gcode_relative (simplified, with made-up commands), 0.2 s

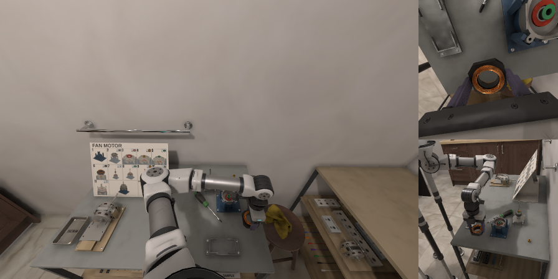R 501 -266 76, 0 0 -100, 97 -26 0, 69. Base. Camera 255 -21 714, 79 -19 -58, -23 -97 0

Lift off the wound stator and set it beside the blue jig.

G91 G1 X-1.1 Y-0.7 Z-30.5 A0.0 B0.0 C0.0 S58.9
